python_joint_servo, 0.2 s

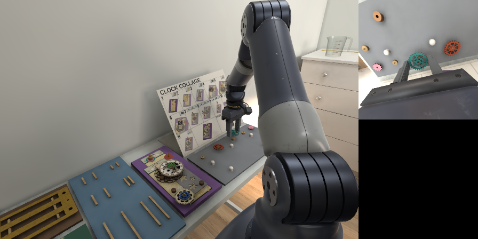R joints 41 55 72 -1 53 -41, 463 -349 54, -1 -1 -100, -1 100 -1, 49. Torso joints 513. Base. Camera -15 310 537, 71 -54 -46, -63 -77 -7
arm.servo_j([0.710, 0.957, 1.254, -0.012, 0.929, -0.712])
arm.gripper.move(0.049)
torso.move(0.513)
base.move(0.000, 0.000, 0.000)

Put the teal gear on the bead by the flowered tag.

arm.servo_j([0.681, 0.879, 1.311, -0.012, 0.952, -0.683])
arm.gripper.move(0.040)
